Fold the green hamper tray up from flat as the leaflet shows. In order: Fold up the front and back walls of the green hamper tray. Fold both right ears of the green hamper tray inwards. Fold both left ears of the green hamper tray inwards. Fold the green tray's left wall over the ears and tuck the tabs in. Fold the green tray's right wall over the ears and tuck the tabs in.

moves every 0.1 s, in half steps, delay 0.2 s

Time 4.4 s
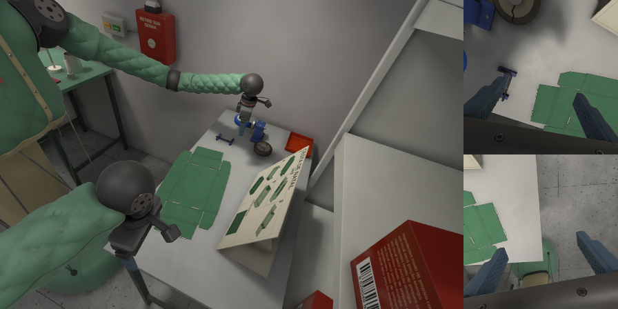C543 R467636319499600500476500403088e380595227 L535654454501600500477500403086e443638533

R482534602501502502493 L487520441499500498493e527466495
R481532601 L485520442497498499500e524488481
R479534602501502502494 L487520441496498497493
R481532601 L487522441
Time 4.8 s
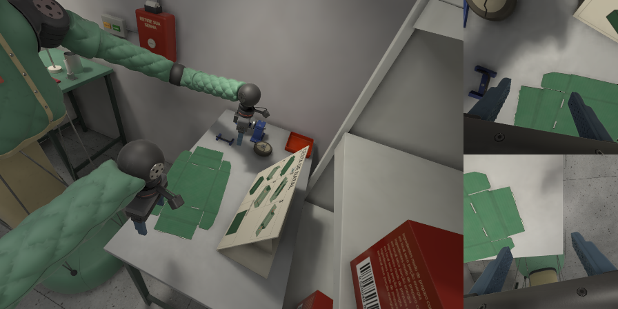C543 R465643338498600500475499403081e393601236 L533659444502600500478500402079e447631534

R483534600501500502493 L489520440499500498493
R482534598501500502500 L489520440499498498500
R481534601501502502494 L486520440499498498493
R481532601 L487520441
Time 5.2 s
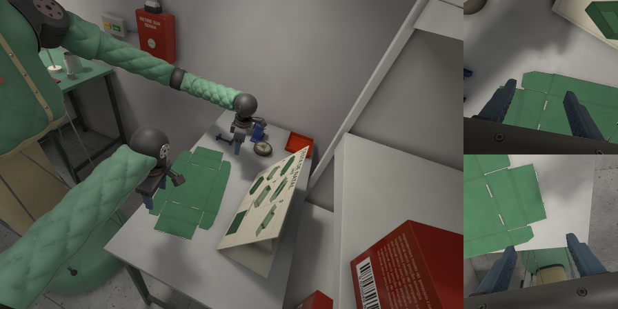C543 R462651359496600500474499403068e406609248 L531664431503600498479499402065e449636526

R481534601501502502493 L487520441499498498493
R483534600 L489522440498498496500
R482534598501500502494 L488524443498498496495
R481534601 L489526440
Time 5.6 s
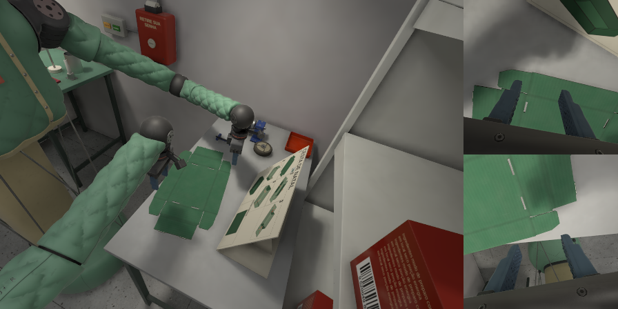C543 R460658380495600500473499404055e417617264 L528669420504600498480499402051e450640519

R481534601501502502492 L490528444501500497494
R482536598 L491532448
R482540594 L492538455499498498500
R481552587500500500500 L495546462
